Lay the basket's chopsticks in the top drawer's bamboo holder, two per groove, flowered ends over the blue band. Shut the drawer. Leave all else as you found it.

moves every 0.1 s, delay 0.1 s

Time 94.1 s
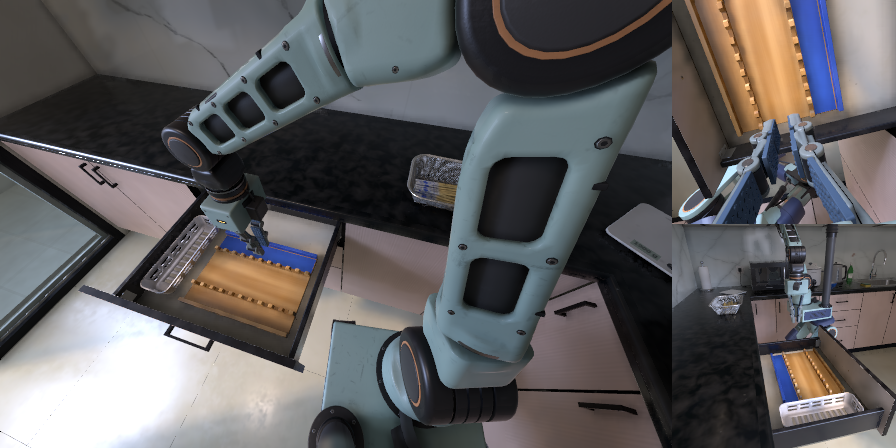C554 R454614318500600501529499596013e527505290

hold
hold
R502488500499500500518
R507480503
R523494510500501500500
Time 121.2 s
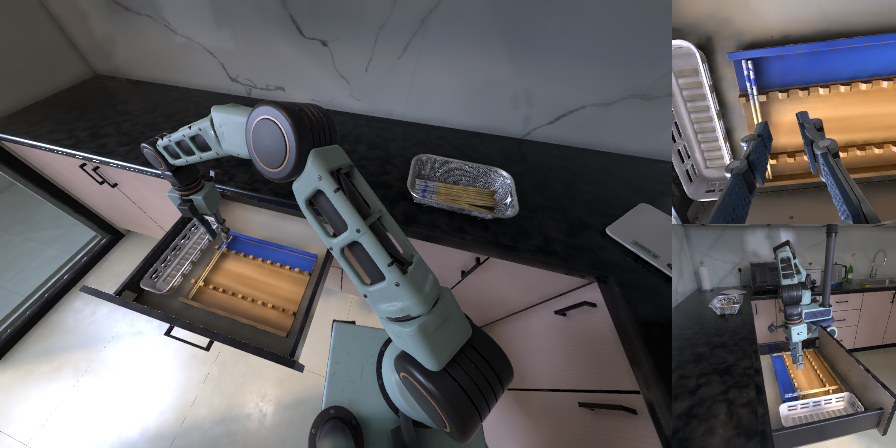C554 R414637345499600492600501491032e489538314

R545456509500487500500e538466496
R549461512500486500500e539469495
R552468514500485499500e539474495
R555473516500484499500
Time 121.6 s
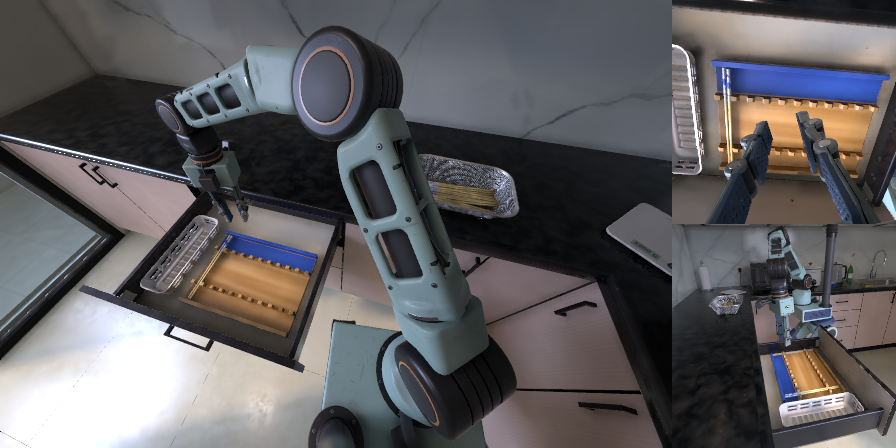C554 R435620350500600493599501511032e507524312

R558479519500484500500
R559484520500485500500
R558488519501485500500
R558490519501485500500
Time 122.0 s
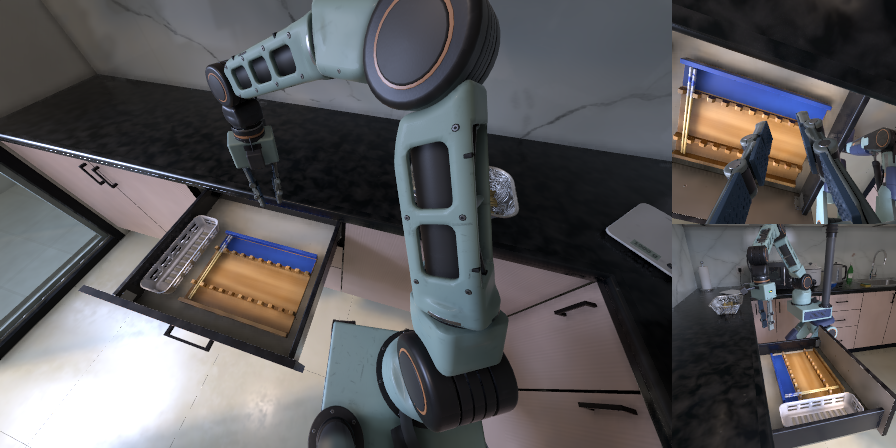C554 R460612358501600495594501534032e523515307

R560490518500484500500
R561490516500484500500
R561490513501484500500
R560491511501484500500
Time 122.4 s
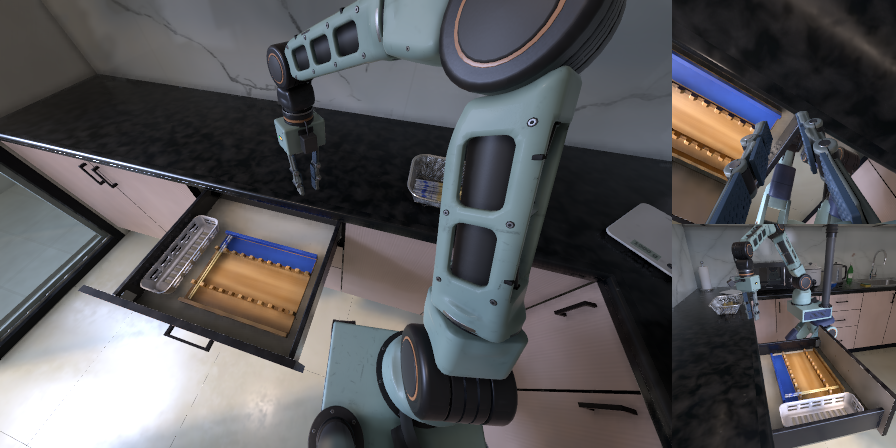C554 R487608364501600496583502555032e536510301

R562491509501484500500e527492485
R562491507500484500500
R562491504500484500500
R562491503501484500500
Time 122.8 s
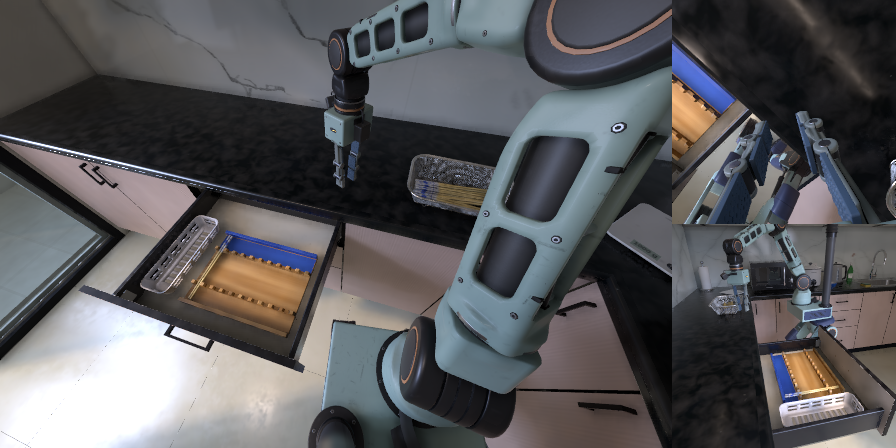C554 R514604367501600497568502574032e547507294

R563491502501484500500
R562491501500484500500
R562492500500484500500
R563492499501484500500
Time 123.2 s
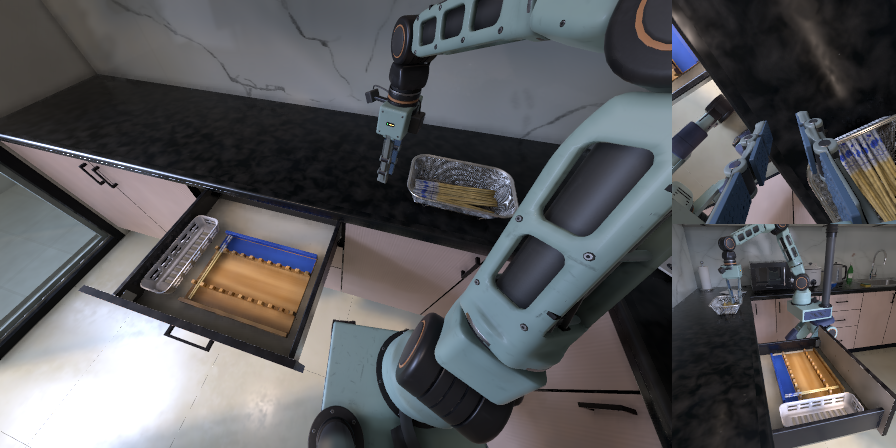C554 R541600367501600498548502588032e555505286

R561496499501486500500
R558501499501487500500e521504495
R554506499500489499500
R549510498500492499500
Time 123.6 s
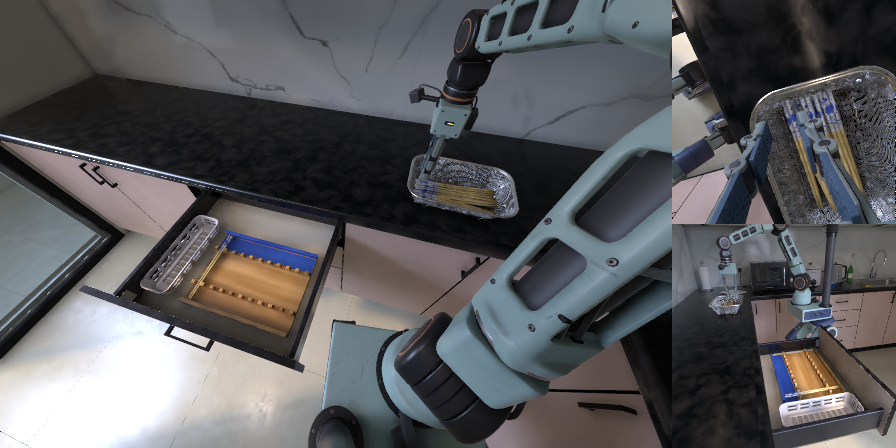C554 R566600367500600499531501595032e563506283

R545513499500494500500
R543516498500496500500
R536515498500497499500
R525510499501497499500
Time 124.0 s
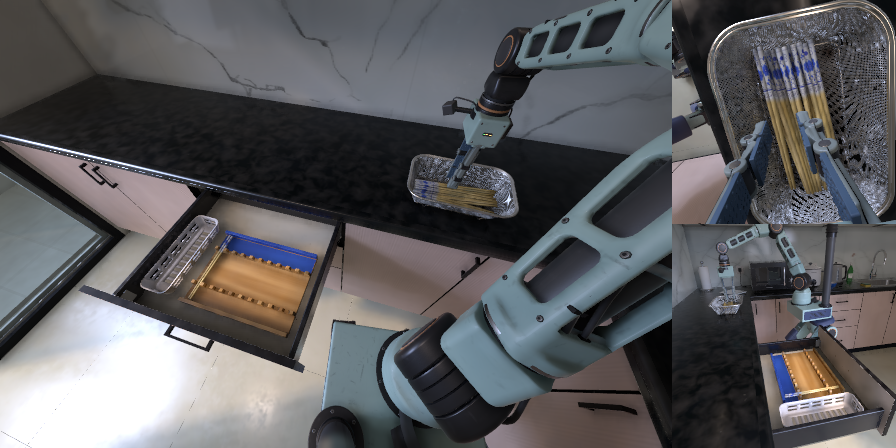C554 R584606366500600498523502597032e571510284

R513505499
R504502499
hold
hold
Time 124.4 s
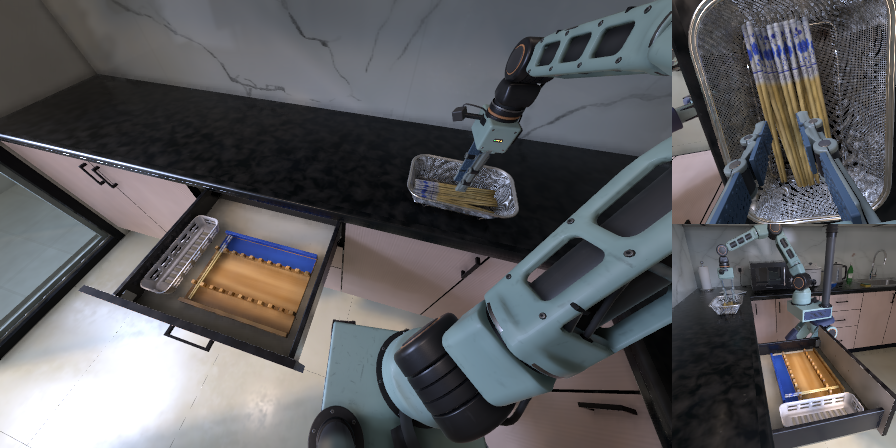C554 R588607365501600499522501598032e572510284

R492504496506502498490
R484509492513504497500
R479511488516505496500
R481513488516505496500
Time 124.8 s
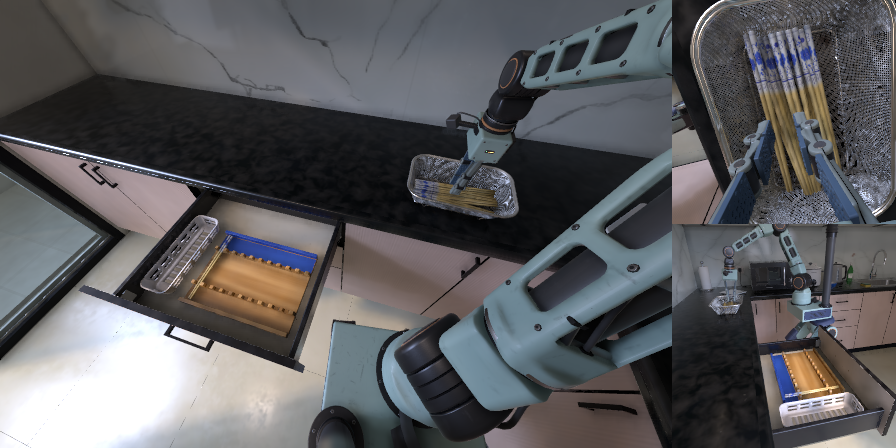C554 R581612362506598517527482595022e563504275

R487514492511503497500
R494514498506502498500
R499514503
R500512503
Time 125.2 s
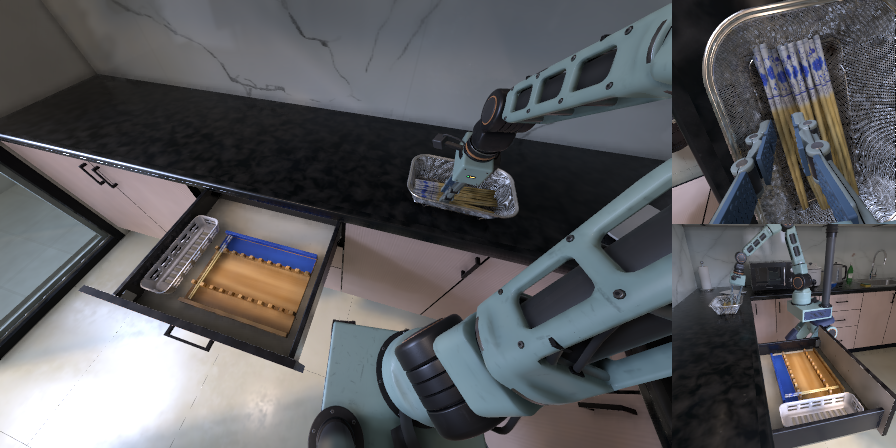C554 R579618361509596525529473592022e557501271

R501510503
R501508502
R500505501
hold
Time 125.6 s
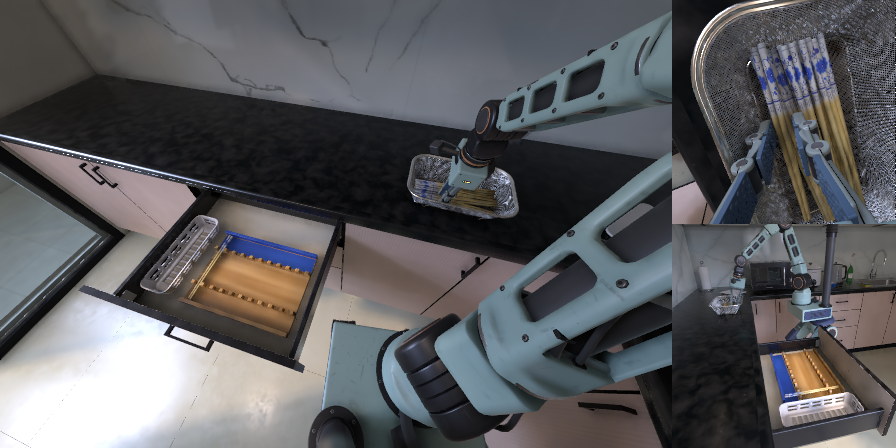C554 R579621362509596525529473592022e560502274

hold
R500500500500500500478
hold
hold
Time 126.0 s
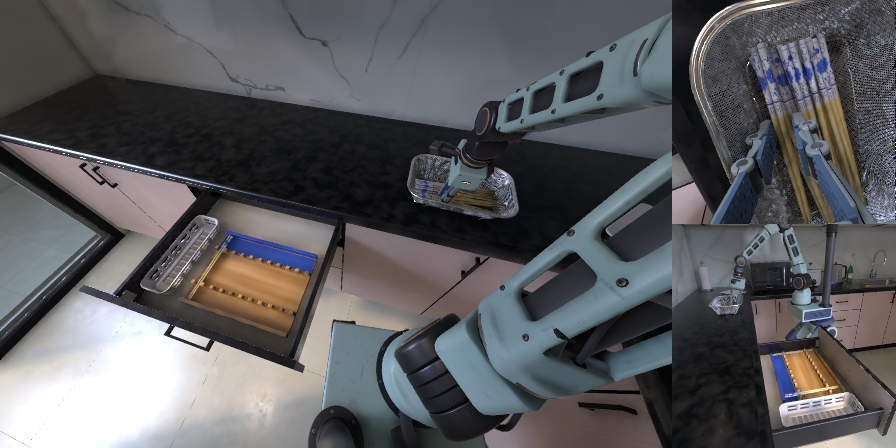C554 R579620362509596525529473592014e560502274

hold
hold
hold
hold
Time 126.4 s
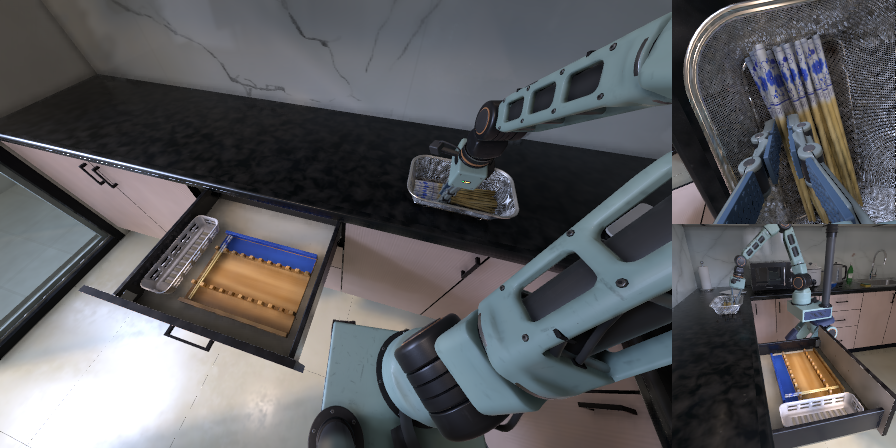C554 R579620362509596526528473592006e560502274

hold
R500500499
R499489497
R499476497
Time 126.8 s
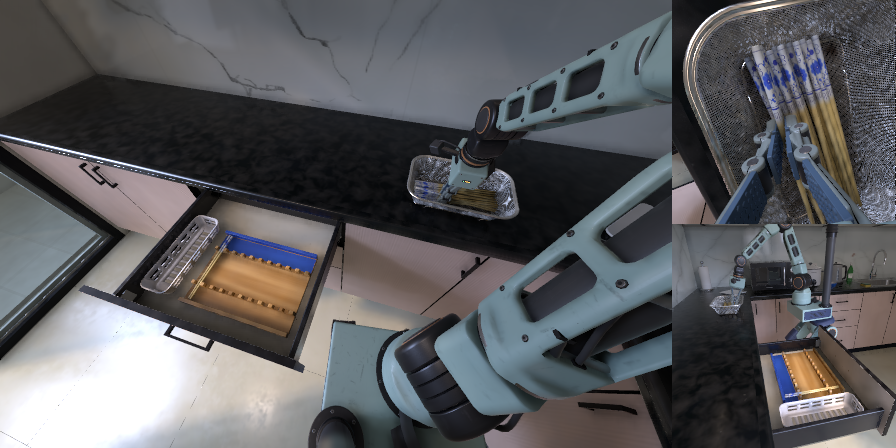C554 R579618361509596525529473592006e558502272

R501466499
R506464503498499501500
R517470513495499502500
R528479523492500503500e539516522
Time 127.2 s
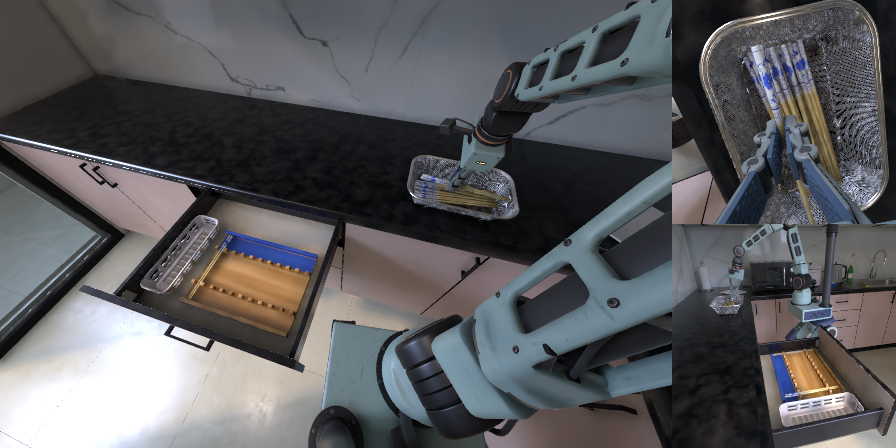C554 R582604363508597522528476593006e557501270

R535489530490500503500e550525535
R539493534490500503500
R539495535490500502500
R537497533491500502500
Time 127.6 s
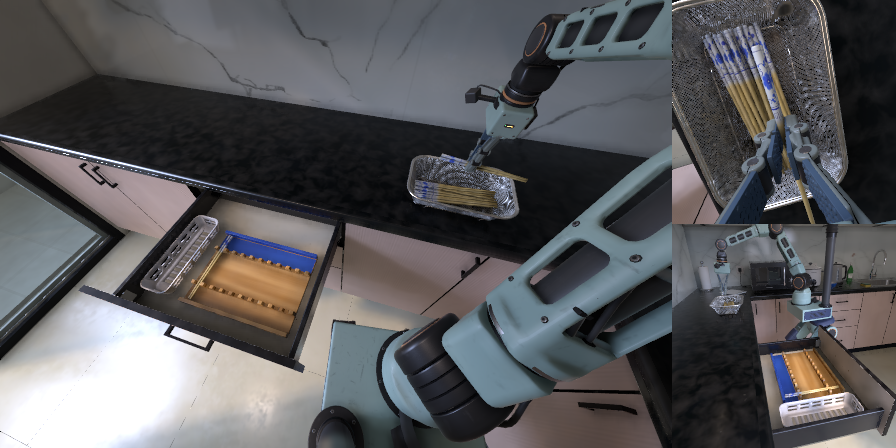C554 R598599376502600507529493595006e576514288

R530498526493500501500
R522499519495500501500
R511500510
hold
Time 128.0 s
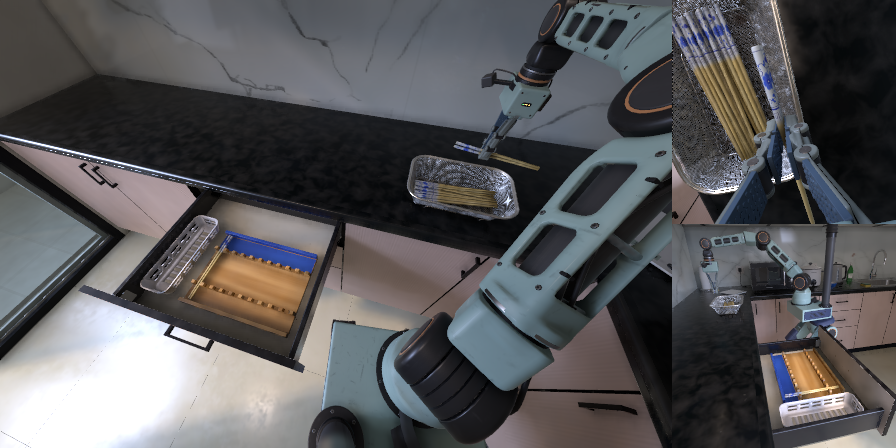C554 R607598385500600499529501596006e582526301

R500500500500501499500
hold
R500500500
hold
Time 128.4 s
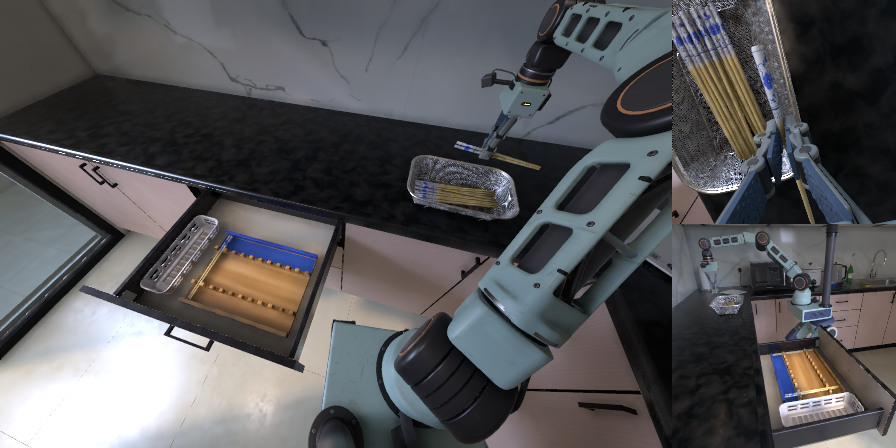C554 R607598385501600499530501595006e582526301

R498500500
R486500499500502500500
R470500498499506500500
R453500497499510499500
R442501496498512500500
